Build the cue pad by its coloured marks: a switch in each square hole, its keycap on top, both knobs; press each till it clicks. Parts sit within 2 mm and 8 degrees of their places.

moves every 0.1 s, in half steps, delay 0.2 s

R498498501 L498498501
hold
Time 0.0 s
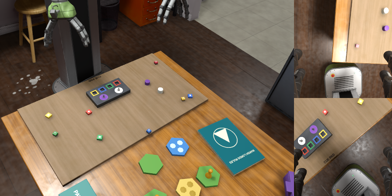C545 R435655471509595472401511503126t518426647i518574647m482574647r482426647e409635551 L541655530502597475426485434126t518574647i518426647m482426647r482574647e495626600

Re502512493 Le502498499
R500500503
hold
L500498503
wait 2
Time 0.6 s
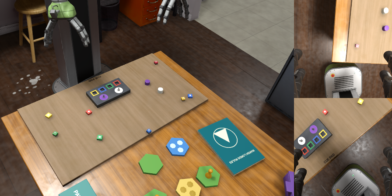C545 R436655471509595472401511503126t518426647i518574647m482574647r482426647e409637550 L541655529502597475426485434126t518574647i518426647m482426647r482574647e495626600

hold
B500500507
B500500522
B500500540
B500500555
B500500563
B500500563
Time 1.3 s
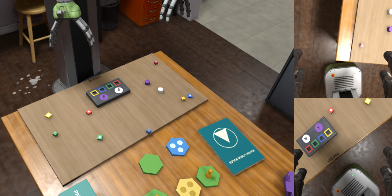C545 R443656471511595473401511497126t518426647i518574647m482574647r482426647e412637549 L545655536504597475430485430126t518574647i518426647m482426647r482574647e495626604

B500500554
B500500538
B500500519
hold
hold
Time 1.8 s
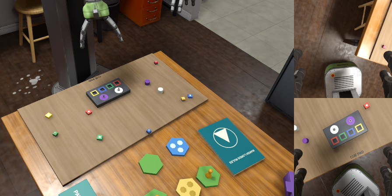C545 R468655477516595475403510477126t518426647i518574647m482574647r482426647e422637547 L556655560508597476445484418126t518574647i518426647m482426647r482574647e493626617

hold
hold
hold
R500500503 L500502503
R498510501e500512500 L498510501e500512500
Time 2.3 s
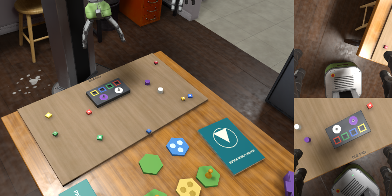C545 R469656477516595475403511477126t518426647i518574647m482574647r482426647e423637547 L556655561509597476446485417126t518574647i518426647m482426647r482574647e493626618

R498524501e500526500 L498524501e500526500
R498540501e500540500 L498538501e500538500
R498550501e498548501 L498550501e498546501
R498554501e498552501 L498554501e498552501
R498550501e500550500 L498550501e500550500
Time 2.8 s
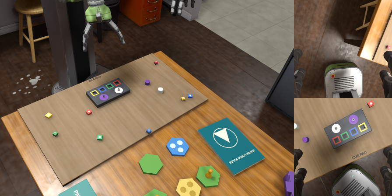C545 R469660477516595475403511477126t518426647i518574647m482574647r482426647e423641547 L556660561509597476446484417126t518574647i518426647m482426647r482574647e493630618

R500546503e500548500 L498546501e500548500
R500546503e500546500 L498546501e500548500
R498546501e500546500 L498546501e502548499
R498544501e502546499 L500544503e502546499
R498544501e502546499 L500544503e500546500
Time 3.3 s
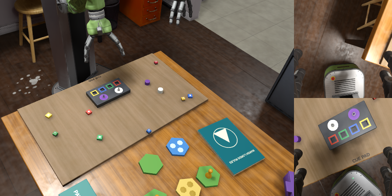C545 R469674477516595475403511477126t518426647i518574647m482574647r482426647e422654547 L556674561508597476446485417126t518574647i518426647m482426647r482574647e493643618

R498540501e502544499 L498540501e502544499
R498532501e502538496 L498532501e503538498
R498516501e502524496 L498518501e502522499
L498504501e503510498
Le503502498
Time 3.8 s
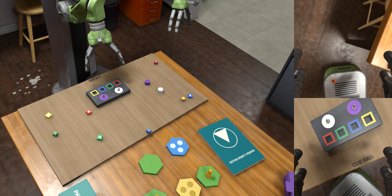C545 R469685477516595475403511477126t518426647i518574647m482574647r482426647e422666547 L556685561509597476446485417126t518574647i518426647m482426647r482574647e493655618

hold
hold
hold
R504500505t500506500i500494500m500494500r500506500
R509500506500498500500t500512500i500489500m500489500r500511500
R516500511498496501500t500511500i500489500m500489500r500511500
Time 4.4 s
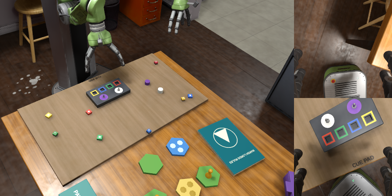C545 R469685477516595475403511477126t518426647i518573647m482573647r482427647e423667547 L556685561508597476446485417126t518574647i518426647m482426647r482574647e493656617

R521500514497496500500t500509499i500489499m500489499r500511499
R528500517497496500500t500506500i500489500m500489500r500511500
R533500518497496500500t500505500i500489500m500489500r500511500
R536500521496494501500t500505500i500488500m500488500r500512500
R537500522496494501500t500507500i500489500m500489500r500511500
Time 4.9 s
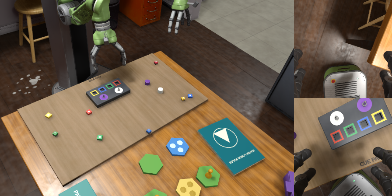C545 R475686480517595474404510474097t518442647i518555647m482555647r482445647e423668547 L556685561509597476446485417126t518574647i518426647m482426647r482574647e493656617

R537500522497494500500t500508500i500489500m500489500r500511500
R538502521497494500500t500509500i500488500m500488500r500512500
R538502521497492500500t500509500i500488500m500488500r500512500
R536500521497492500500t500509500i500488500m500488500r500512500
R536500521497494500500t500508500i500488500m500488500r500512500
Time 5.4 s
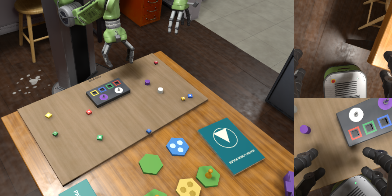C545 R485686485517594472406508468068t518454647i518538647m482538647r482462647e425668546 L556685561509597476446485417126t518574647i518426647m482426647r482574647e493656617

R537500522497494500500t500511500i500488500m500488500r500512500
R537502522497494500500t500512500i500487500m500487500r500513500
R537502522497494500500t500512500i500493500m500493500r500507500
R536502521497494500500t500512500i500494500m500494500r500506500
R536502521497494500500t500513500i500496500m500496500r500504500
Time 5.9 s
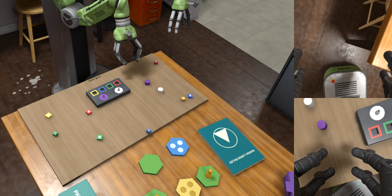C545 R495687491519594471407507463034t518470647i518520647m482520647r482480647e428669544 L556685561509597476446485417126t518574647i518426647m482426647r482574647e493656617

R536502521496494501500t500502499i500494498m500494498r500506498
R536502521496494501500t500504498i500489497m500489497r500511497
R537502522497492500500t500501500i500499500m500499500r500501500
R536504521498492501500t500505499i500498499m500498499r500502499
R536504521497494500500t500507499i500495498m500495498r500505498
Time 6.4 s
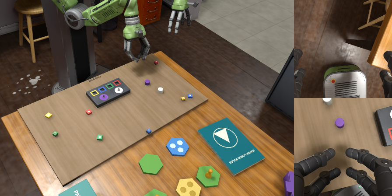C545 R504688496519593468410504458013t518481646i518510645m482510645r482490645e432669543 L556685561509597476446485417126t518574647i518426647m482426647r482574647e493656618

R536504521497494500500t500502501i500504501m500504501r500496501
R537504522497494500500t500500501i500500501m500500501r500500501
R536504521497494500500t500498501i500506502m500506502r500494502
R536504521497494500500
R536506521497494500500
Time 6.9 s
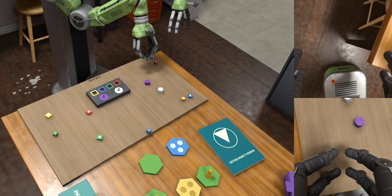C545 R514689501520592467412502452010t518486646i518511646m482511646r482489646e437669543 L556685561509597476446485417126t518574647i518426647m482426647r482574647e493656618

R536508521497494500500
R534508519497494500500
R530510520497494500500
R525510516497494500500
R518512511
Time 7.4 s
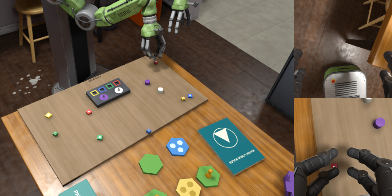C545 R524691506521592466415501448014t518485646i518515646m482515646r482485646e443669543 L556685561509597476446485417126t518574647i518426647m482426647r482574647e493656618

R513510508
R506508505500498500500
R502506503
hold
hold
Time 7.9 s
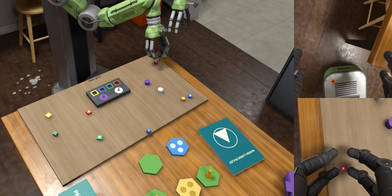C545 R528694508522591466416500446014t518485646i518515646m482515646r482485646e446670543 L556685561508597476446484417126t518574647i518426647m482426647r482574647e493656618

R497498500
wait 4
R496498501
hold
hold
hold
R500506503
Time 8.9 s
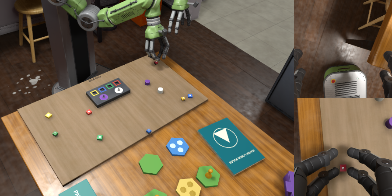C545 R528694508522591466416500446014t518485646i518515646m482515646r482485646e445670543 L556685561508597476446484417126t518574647i518426647m482426647r482574647e493656618

R500516503
R498522501
R498520501t500502500i500498500m500498500r500502500
R498514501t500505500i500495500m500495500r500505500
R498508501
Rt500505500i500495500m500495500r500505500
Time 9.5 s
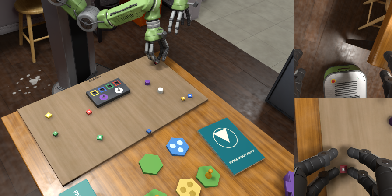C545 R528698508522591466416500446013t518485646i518514646m482514646r482486646e444672544 L556685561508597476446484417126t518574647i518426647m482426647r482574647e493656618

Rt500505500i500495500m500495500r500505500
R498500501t500505500i500495500m500495500r500505500
Rt500501500i500499500m500499500r500501500
Rt500502498i500495497m500494497r500506497
Rt500506497i500490495m500489495r500511495
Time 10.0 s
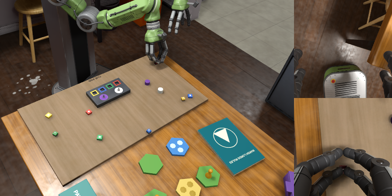C545 R528699509522591466416500446000t518493647i518508647m482508647r482492647e444672544 L556685561508597476446484417126t518574647i518426647m482426647r482574647e493656618

Rt500508496i500488494m500487493r500513493
R497498500t500502500i500497499m500495498r500505498
R495488496
R490474490t500501499i500498499
R475464476
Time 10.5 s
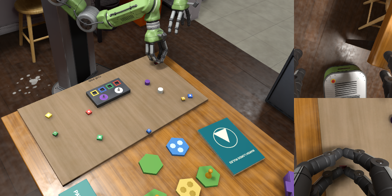C545 R528699509522591466416500446000t518493646i518506646m482508647r482492647e444672544 L556685561508597476446484417126t518574647i518426647m482426647r482574647e493656618

R458460461500498500500
R437464440500496500500i500497499
R422470426500496500500
R413478418500496500500
R413486418498494501500
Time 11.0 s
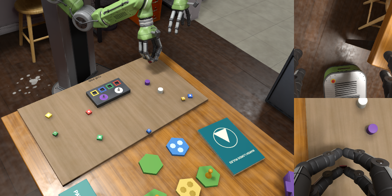C545 R518691498523591466417500444000t518493646i518506646m482508647r482492647e440670542 L556685561508597476446484417126t518574647i518426647m482426647r482574647e493656618

R412494416498494501500
R415500416498496501500
R422504423498496501500
R432510436498496501500
R446514451
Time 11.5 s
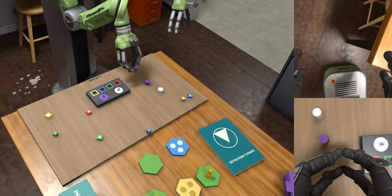C545 R496688477525591468420501440000t518493646i518506646m482508647r482492647e431670541 L556685561508597476446484417126t518574647i518426647m482426647r482574647e493656618

R460516463500498500500
R475516476
R487512490
R496506498
R498502501
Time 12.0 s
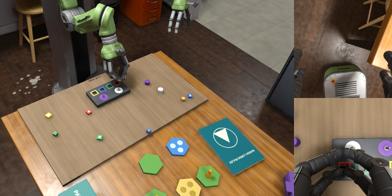C545 R485692466526591468422501438000t518493646i518506646m482508647r482492647e428671540 L556685561509597476446484417126t518574647i518426647m482426647r482574647e493656618

hold
hold
R498500504
R496500505
R498502504
R498504501
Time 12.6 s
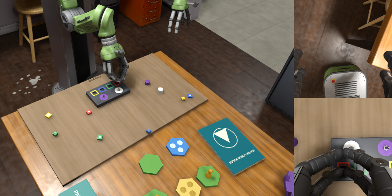C545 R484693466526591468421500438000t518493646i518506646m482508647r482492647e427672541 L556685561509597476446485417126t518574647i518426647m482426647r482574647e493656618

R498506501
R498506501
R498506501
R498506501
R498504501
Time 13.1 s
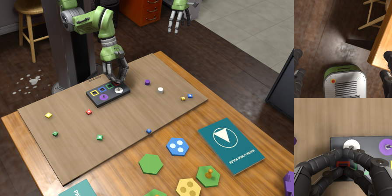C545 R484695466526591468421500438000t518493646i518506646m482508647r482492647e427672541 L556685561509597476446485417126t518574647i518426647m482426647r482574647e493656617

hold
hold
R500510500
R500518500
R500526500m500495498
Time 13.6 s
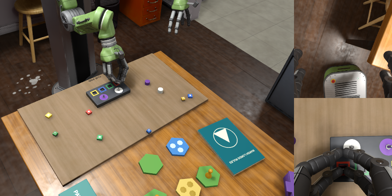C545 R484695466526591468421500438000t518493646i518506646m482508647r482492647e427673541 L556685561509597476446484417126t518574647i518426647m482426647r482574647e493656617

R500532500r500505498
R500536500
R500538500501500502500
R500538500
R500534500
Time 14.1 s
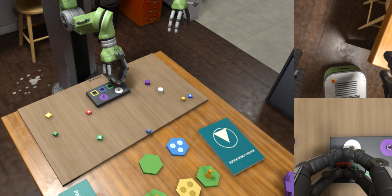C545 R484696466526591467421500438000t518493646i518506646m482509645r482491645e427673541 L555685562509597476446484417126t518574647i518426647m482426647r482574647e493656617

R498516501
R497496502
R497488502
R495482504
R493474510
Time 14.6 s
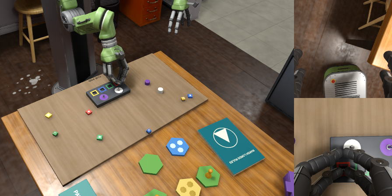C545 R484696466525592468421500438000t518493646i518506646m482509646r482492646e427673541 L556686561508597476446485417126t518574647i518426647m482426647r482574647e493656617

R488472517
R490482513
hold
hold
hold
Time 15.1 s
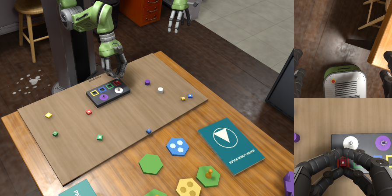C545 R483691468525591468421500438000t518493646i518506646m482507646r482493646e426671542 L556685561509597476446484417126t518574647i518426647m482426647r482574647e493656618

hold
hold
R498498504
hold
R500500503
hold
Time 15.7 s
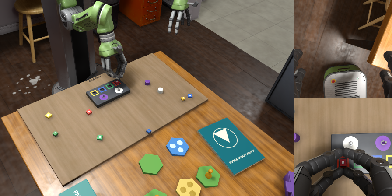C545 R483691468525591468421500438000t518493646i518506646m482507646r482493646e426671542 L556685561509597476446485417126t518574647i518426647m482426647r482574647e493656618

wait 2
R509492498500502500500i500498499m500498499r500502499
R524486495499504498500t500498500i500502500m500502500r500498500
R544484489499508498500t500493501i500507501m500507501r500493501
R564486485499510498500t500492501i500508501m500508501r500492501
R586488478497514500500
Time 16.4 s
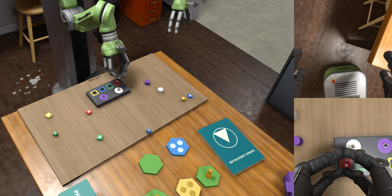C545 R486689468525591467420500440000t518492646i518507646m482508646r482492646e428671541 L556685561509597476446485417126t518574647i518426647m482426647r482574647e493656617

R602490473496516498500t500498500r500497500
R611492472496518498500
R614494472498518497500
R614498472496518498500
R612500473495518496500
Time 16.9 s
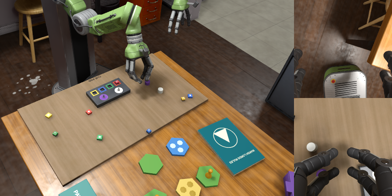C545 R510687461520590462413499451014t518485647i518515647m482515647r482485647e443667530 L556685561509597476446485417126t518574647i518426647m482426647r482574647e493656617

R612504473495518496500
R610506473496518495500
R601510474498516497500
R586512478498514497500
R567514482498510497500
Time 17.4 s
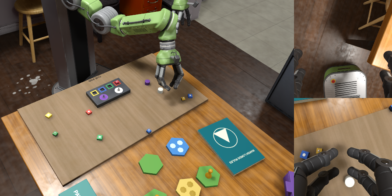C545 R540689453515589457406499466014t518485647i518515647m482515647r482485647e466658520 L556685561509597476446485417126t518574647i518426647m482426647r482574647e493656618

R550516487498508497500
R530516493
R513514498
R502508499499500498500
hold
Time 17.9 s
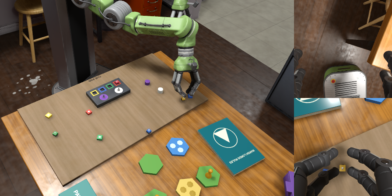C545 R554693450512589455404499474014t518485647i518515647m482515647r482485647e479649515 L556685561509597476446485417126t518574647i518426647m482426647r482574647e493656618

R498498501
hold
R498502501
R497510502500504500500
R497518502500508500500
R497520502
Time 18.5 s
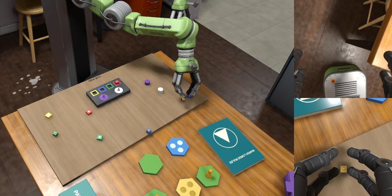C545 R554694449512588455404500474014t518485647i518515647m482515647r482485647e480649515 L556685561508597476446484417126t518574647i518426647m482426647r482574647e493656618

R497520502499504498500t500503500i500496500m500496500r500503500
R497516502t500505500i500494500m500494500r500505500
R498508501t500505500r500505500
R498502501t500505500i500494500m500494500r500505500
Rt500505500i500494500m500494500r500505500
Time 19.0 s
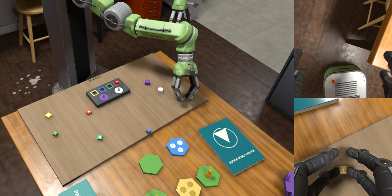C545 R554699450510588454402500478008t518488647i518512647m482512647r482487647e480650516 L556685561508597476446484417126t518574647i518426647m482426647r482574647e493656618

Rt500505500m500499500r500506500
Rt500502499i500496498m500495498r500504498
Rt500505497i500491496m500491496r500508496
R496500501t500504498i500493497m500492497r500506497
R493488500
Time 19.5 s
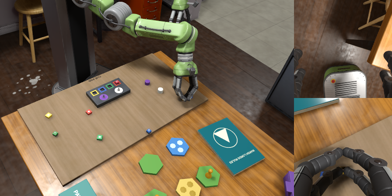C545 R554699450511588454402500478000t518493647i518507648m482508647r482492647e480650516 L556685561509597476446484417126t518574647i518426647m482426647r482574647e493656618

R483474500500498500500
R463460500500494500500
R436458501500492500500t500503498
R407458500500488500500
R384464499501484502500i500495497
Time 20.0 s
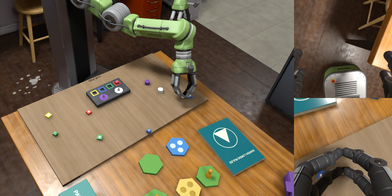C545 R550695450511588454403500476000t518493647i518506647m482507647r482491647e477652516 L556686561508597476446484417126t518574647i518426647m482426647r482574647e493656618

R370472500501482502500
R367480500501482502500
R367486500501484502500t500503499i500495498
R369492498500484503500
R367496500500482503500
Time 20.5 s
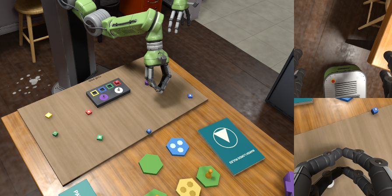C545 R522687450518588456407501463000t518493646i518506646m482507647r482491647e455663521 L556685561508597476446484417126t518574647i518426647m482426647r482574647e493656618

R367500500501482502500i500495498
R367504500501482502500
R370510500501482502500t500502499
R381514502501484502500
R396518501500486500500i500496498
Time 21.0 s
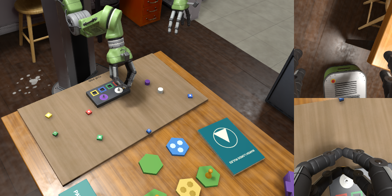C545 R489686449525588460414501449000t518493646i518506647m482507647r482491647e435669529 L556685561508597476446484417126t518574647i518426647m482426647r482574647e493656618

R418522501498490501500
R440524500500492503500
R463522500
R483516500
R494510502500500500500
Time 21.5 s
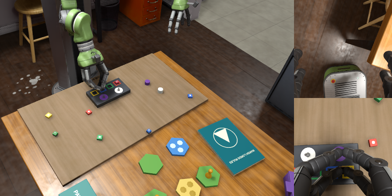C545 R465691449529588463421500439000t518493646i518506646m482507647r482491647e425671538 L556685561508597476446484417126t518574647i518426647m482426647r482574647e493656617

hold
hold
hold
R498500501500502500500
R498502501
R500504503500502500500
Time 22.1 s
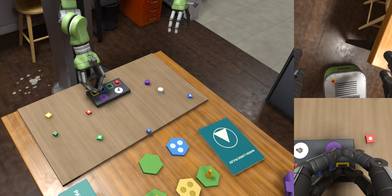C545 R462693449529588463421500438000t518493646i518506646m482507647r482491647e425672539 L556685561509597476446485417126t518574647i518426647m482426647r482574647e493656617

R500506503
R500506503
R498506501
hold
R498502501
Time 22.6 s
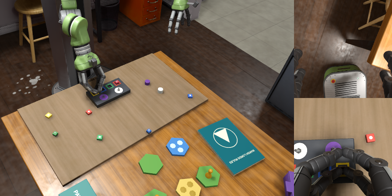C545 R463695449529588463420500439000t518493646i518506646m482507647r482491647e425672539 L556685561509597476446485417126t518574647i518426647m482426647r482574647e493656617

hold
hold
R498510501
R500518500
R500524500
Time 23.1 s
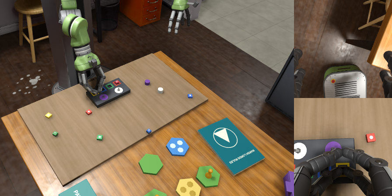C545 R463695449529588463420500439000t518493646i518506646m482507647r482491647e425673539 L556685561509597476446485417126t518574647i518426647m482426647r482574647e493656617

R500532500
R500536500
R500538500
R500538500
R500534500
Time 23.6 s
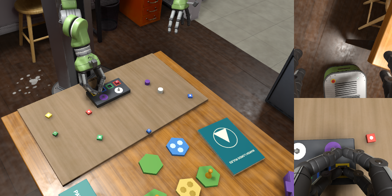C545 R463696449529588461421499439000t518493646i518506646m482507646r482490646e425673539 L556685562509597476446484417126t518574647i518426647m482426647r482574647e493656617

R498516501
R497496502
R497488502
R498482504
R493474510
R488472517
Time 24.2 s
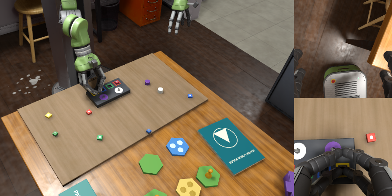C545 R463695449528589463420500439000t518493646i518506646m482507647r482491647e425673539 L556686561508597477446485417126t518574647i518426647m482426647r482574647e493656617

R490482513t500502499
R496492505
hold
Ri500497498
R497498500500502500500m500496498r500505498
